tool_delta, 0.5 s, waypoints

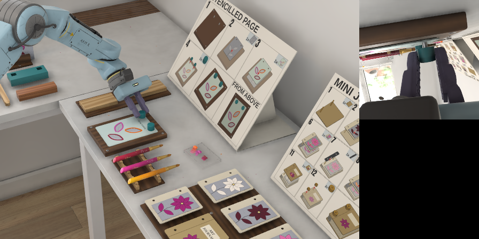R -100 897 1293, 51 61 -61, 77 0 64, 18. Camera 935, 1 58 82, 100 -2 0

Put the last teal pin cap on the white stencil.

R504500503501501499510
